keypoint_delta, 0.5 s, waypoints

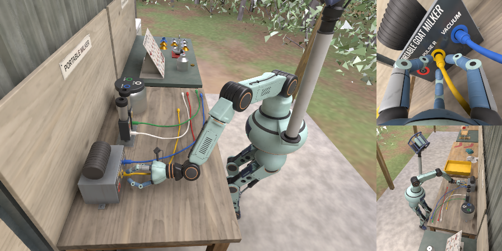R -179 726 558, -99 15 -4, 14 96 23, 30, tips 0 -23 146, 20 11 146, -20 12 147. Base. Camera 1607, 5 63 78, 100 -8 0

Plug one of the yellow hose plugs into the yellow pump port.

R498502501502513504499490498t500507501i495497501m506496500 B500500500
